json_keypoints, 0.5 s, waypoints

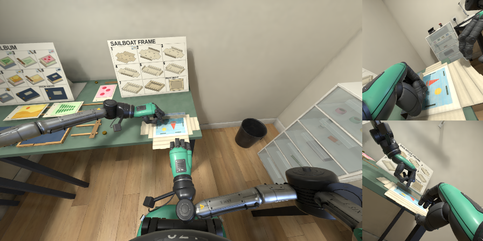R 382 31 27, 72 10 -68, 68 8 73, 20, tips 15 29 124, 21 64 125, 4 64 125, -13 65 121, -28 67 110. L 521 102 30, 6 -51 -86, -29 81 -51, 0, tips 21 -44 80, 17 -48 125, 6 -44 74, -10 -40 66, -23 -39 59. Base. Head 1 41. Camera 156 2 490, 63 1 -77, 1 -100 0
{"right": {"points": [295.2, 19.5, 108.9, 368.1, 29.5, 12.0, 395.6, 32.7, 41.4], "thumb": [15.1, 29.0, 124.0], "index": [21.0, 64.4, 125.4], "middle": [4.1, 64.4, 125.0], "ring": [-12.5, 64.9, 121.5], "little": [-27.9, 66.9, 109.5]}, "left": {"points": [514.3, 163.7, 132.8, 518.1, 110.1, 25.0, 524.0, 93.9, 35.1], "thumb": [20.8, -44.5, 80.0], "index": [17.1, -48.3, 124.6], "middle": [6.2, -43.7, 74.4], "ring": [-9.9, -40.0, 66.0], "little": [-22.6, -38.6, 59.4]}, "base": [0.0, 0.0, 0.000], "head": [0.013, 0.716]}

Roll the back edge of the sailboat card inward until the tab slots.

{"right": {"points": [299.1, 22.6, 90.1, 371.2, 32.3, -7.7, 400.6, 35.6, 23.9], "thumb": [15.2, 26.9, 124.0], "index": [20.9, 66.1, 125.4], "middle": [4.1, 66.0, 125.1], "ring": [-12.5, 66.5, 121.5], "little": [-27.9, 68.5, 109.5]}, "left": {"points": [514.1, 163.1, 132.6, 518.2, 109.2, 25.0, 524.0, 93.0, 35.2], "thumb": [20.8, -44.6, 79.8], "index": [16.7, -48.1, 124.9], "middle": [6.4, -43.9, 74.8], "ring": [-9.9, -40.0, 65.9], "little": [-22.6, -38.6, 59.3]}, "base": [-0.1, 0.0, 0.001], "head": [0.015, 0.716]}
